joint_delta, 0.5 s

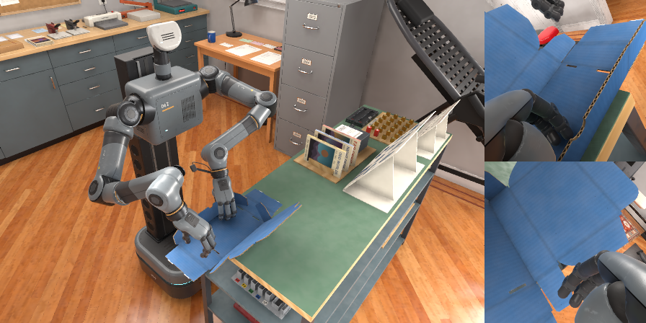R joints 26 46 -2 103 56 -91 -2, 591 -336 958, -11 -4 -99, 90 41 -11, 45, tips 17 16 123, 26 78 124, 6 78 124, -15 78 121. L joints 78 30 -88 109 43 -67 80, 490 -133 880, -6 2 -100, -89 45 6, 42, tips 17 -17 124, 26 -73 124, 6 -78 124, -15 -78 121. Torso joints 620. Base. Camera 1149 -772 1786, -53 61 -59, 75 67 1

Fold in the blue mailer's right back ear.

R624454391287406561571500i500500500m500499500r500500500 L497488493478515503490515t500501501i502478500m500493503r500500500 T499 B500500500
